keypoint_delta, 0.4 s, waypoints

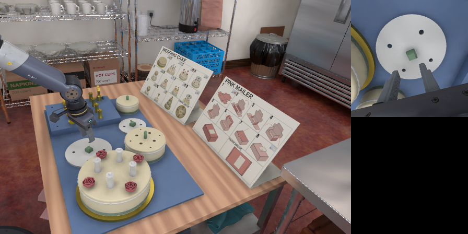R -288 631 814, 12 98 14, -78 1 63, 40. Base. Camera 1502, 5 53 84, 100 -9 0

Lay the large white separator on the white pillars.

R497567506500500506492500495 B500500500
